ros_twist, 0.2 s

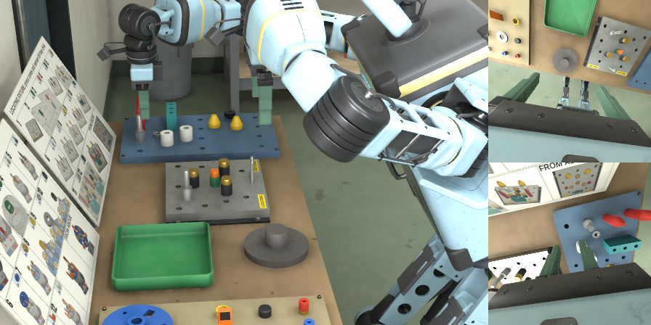R 625 -235 101, 1 0 -100, 1 -100 0, 35. L 400 163 281, 0 0 -100, 0 -100 0, 110. Base. Camera 541 1476 855, -7 -88 -46, -100 9 0

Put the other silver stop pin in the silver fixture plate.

right_twist: {linear: {x: 0.057, y: -0.159, z: -0.026}, angular: {x: 0.00, y: 0.00, z: 0.00}}
right_gripper: {position: 0.035}
left_twist: {linear: {x: 0.000, y: 0.000, z: 0.000}, angular: {x: 0.00, y: 0.00, z: 0.00}}
left_gripper: {position: 0.110}
cmd_vel: {linear: {x: 0.000, y: 0.000}, angular: {z: 0.00}}
